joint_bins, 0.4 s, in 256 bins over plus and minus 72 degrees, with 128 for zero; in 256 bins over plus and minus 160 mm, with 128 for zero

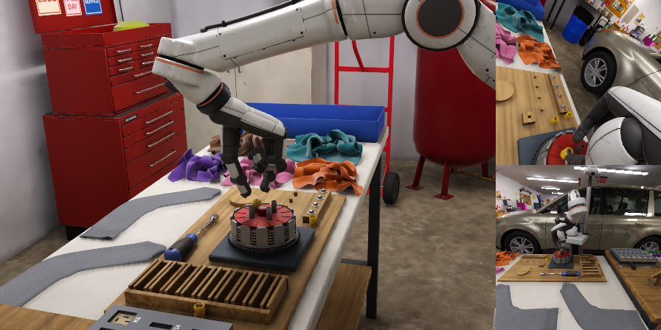R joints -23 45 60 -73 131 90, 651 136 137, -2 -2 -100, -41 -91 2, 8, tips 21 46 176, 22 88 178, 9 61 105, -14 57 92, -30 55 83. Torso joints 453. Base. Camera 11 933 506, 61 -74 -30, -78 -63 -4

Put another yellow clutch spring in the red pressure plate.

127 113 153 137 93 129 0 129 136 126 130 120 126 128 128 126 128 128 126 128 128 127 128 128 128 128
